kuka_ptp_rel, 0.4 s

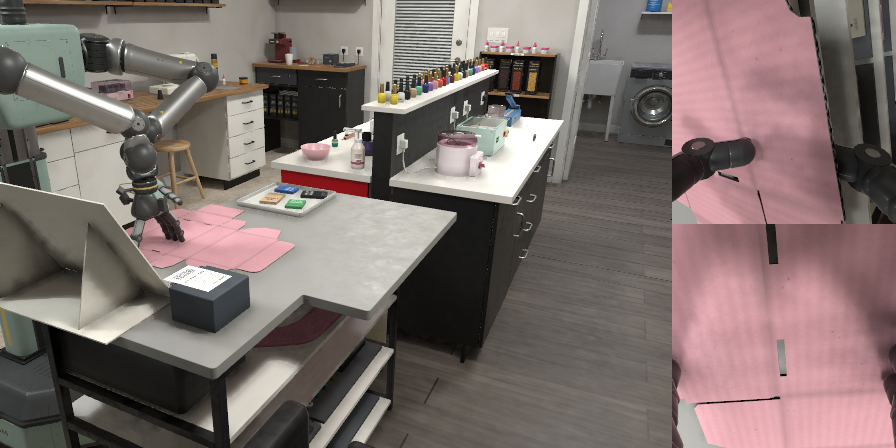R joints 94 15 -122 79 -58 8 64, 590 -107 17, 5 1 -100, -2 100 1, 126, tips 0 -77 144, 23 76 146, 0 74 146, -23 74 147. L joints 79 35 -124 125 -26 -61 128, 448 73 -2, 59 -21 -78, -73 27 -62, 33, tips 0 26 129, 23 -103 128, 0 -24 130, -23 -103 129. Torso joints 734. Base. Camera 1583 -1079 588, -41 84 -36, 90 44 1

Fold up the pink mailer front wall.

R: GRIP(118.7)
R: SET_thumb({thumb_x 0.0, thumb_y 1.1, thumb_z 0.1})
R: SET_index({index_x 0.0, index_y -1.0, index_z 0.2})
L: PTP_REL {A1 1.42, A2 -2.39, A3 12.95, A4 -3.08, A5 -28.12, A6 14.40, A7 17.70}
L: GRIP(32.8)
